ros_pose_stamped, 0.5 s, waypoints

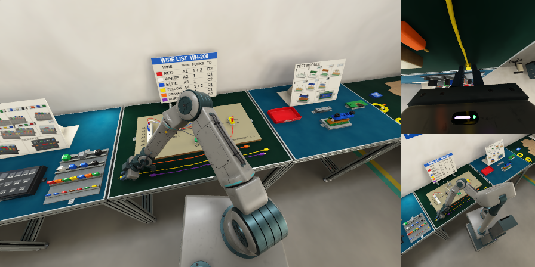R 288 568 869, -17 72 -67, -97 -23 0, 19. Base. Camera -1 153 1604, 62 2 -78, 3 -100 0
pose: {position: {x: 0.2879, y: 0.5677, z: 0.8691}, orientation: {x: -0.718, y: 0.566, z: 0.317, w: 0.252}}
gripper: {position: 0.0186}
base: {forward: 0.0000, left: 0.0000, turn_left: 0.000}

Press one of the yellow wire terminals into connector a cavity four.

pose: {position: {x: 0.2876, y: 0.5684, z: 0.8680}, orientation: {x: -0.717, y: 0.567, z: 0.317, w: 0.253}}
gripper: {position: 0.0167}
